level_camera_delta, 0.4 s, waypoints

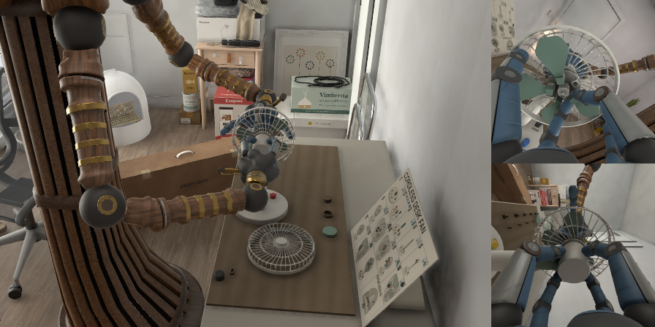R 49 829 1466, 10 1 99, 70 -71 -7, 50, tips 0 -33 178, 35 1 178, 0 36 177, -35 0 177. L 36 828 1569, -15 1 -99, -2 -100 0, 6, tips 0 12 177, 116 0 177, -1 -13 177, -115 0 177. Base. Camera 1886, 0 52 86, 100 0 0

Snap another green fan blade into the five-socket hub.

R501500517500500500485t500532482i453499470m501457473r545500472 L497500482500500500494t500471479i500500499m502540466r500500500 B500500500
